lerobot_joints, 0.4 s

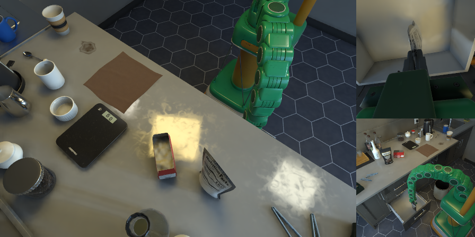R joints -20 30 -8 22 2 1 33, 522 255 391, 0 0 -100, 0 -100 0, 6. Camera 1120 305 1674, -37 -31 -88, -63 78 -1
{"j1.pos": -19.7, "j2.pos": 29.7, "j3.pos": -7.9, "j4.pos": 21.8, "j5.pos": 1.8, "j6.pos": 1.2, "j7.pos": 33.4, "grip.pos": 7}

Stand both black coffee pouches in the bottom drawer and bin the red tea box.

{"j1.pos": -20.4, "j2.pos": 29.9, "j3.pos": -7.2, "j4.pos": 21.7, "j5.pos": -1.0, "j6.pos": 1.3, "j7.pos": 35.5, "grip.pos": 0}
